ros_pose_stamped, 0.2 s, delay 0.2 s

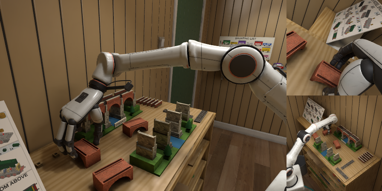R 604 489 58, 0 1 -100, -19 98 1, 68, tips 22 22 177, 34 111 179, 9 111 178, -14 57 93, -30 56 84. Base. Camera 72 667 417, 74 -59 -32, -62 -79 2
pose: {position: {x: 0.6043, y: 0.4892, z: 0.0577}, orientation: {x: 0.095, y: -0.995, z: -0.004, w: 0.001}}
gripper: {position: 0.0681}
thumb: {thumb_x: 0.0217, thumb_y: 0.0217, thumb_z: 0.1767}
index: {index_x: 0.0336, index_y: 0.1114, index_z: 0.1786}
middle: {middle_x: 0.0092, middle_y: 0.1109, middle_z: 0.1782}
ring: {ring_x: -0.0138, ring_y: 0.0567, ring_z: 0.0935}
little: {little_x: -0.0299, little_y: 0.0556, little_z: 0.0845}
base: {forward: 0.0000, left: 0.0000, turn_left: 0.000}

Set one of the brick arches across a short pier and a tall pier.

pose: {position: {x: 0.6044, y: 0.4891, z: 0.0577}, orientation: {x: 0.095, y: -0.995, z: -0.005, w: 0.001}}
gripper: {position: 0.0550}
thumb: {thumb_x: 0.0217, thumb_y: 0.0287, thumb_z: 0.1767}
index: {index_x: 0.0336, index_y: 0.1054, index_z: 0.1786}
middle: {middle_x: 0.0092, middle_y: 0.1049, middle_z: 0.1782}
ring: {ring_x: -0.0138, ring_y: 0.0566, ring_z: 0.0934}
little: {little_x: -0.0304, little_y: 0.0553, little_z: 0.0846}
base: {forward: 0.0001, left: 0.0000, turn_left: 0.000}
